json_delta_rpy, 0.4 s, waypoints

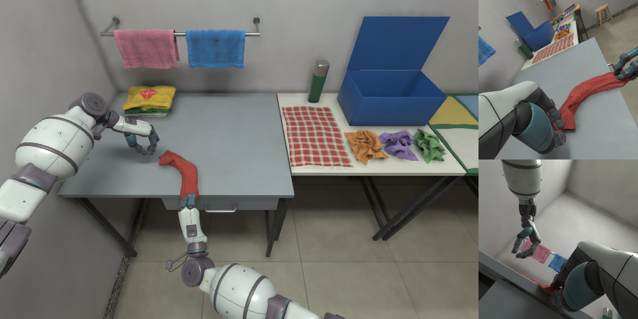R 576 185 788, 94 13 -31, 30 5 95, 0, tips 21 44 154, 30 64 155, 5 62 156. L 749 366 873, 0 1 -100, -42 91 1, 4, tips 21 -46 153, 30 -70 154, 6 -70 154. Base. Head 0 49. Camera 111 0 1542, 66 0 -75, 0 -100 0

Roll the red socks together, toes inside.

{"right": {"position": {"x": 4.1, "y": -0.1, "z": 14.3}, "rotation": {"roll": -1.6, "pitch": 11.9, "yaw": -0.5}, "thumb": {"thumb_x": 2.0, "thumb_y": 19.7, "thumb_z": -5.8}, "index": {"index_x": -1.4, "index_y": -12.3, "index_z": -4.9}, "middle": {"middle_x": 1.3, "middle_y": -6.6, "middle_z": -3.7}}, "left": {"position": {"x": 0.0, "y": 0.0, "z": -0.1}, "thumb": {"thumb_x": 0.7, "thumb_y": 0.5, "thumb_z": 0.0}, "index": {"index_x": 0.0, "index_y": -0.1, "index_z": 0.0}, "middle": {"middle_x": 0.0, "middle_y": -0.1, "middle_z": 0.0}}, "base": {"forward": 0.2, "left": 0.1, "turn_left": 0.0}}
